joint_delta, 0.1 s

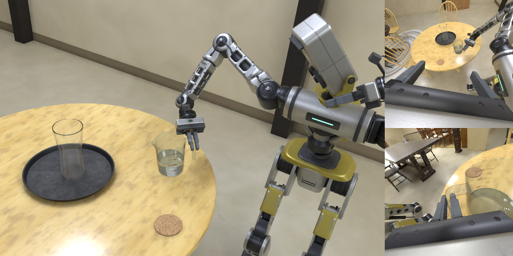R joints 50 123 -99 113 10 51 -131, 251 -417 899, 64 64 -43, 70 -71 -2, 10. L joints 100 32 -32 106 -66 89 -11, 319 43 1299, 15 -82 -55, -94 4 -33, 110. Torso joints 355. Camera 1405 176 1852, -74 -39 -55, -51 86 7

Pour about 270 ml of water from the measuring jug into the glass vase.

R505503496502502498489490 L499501501501500500500500
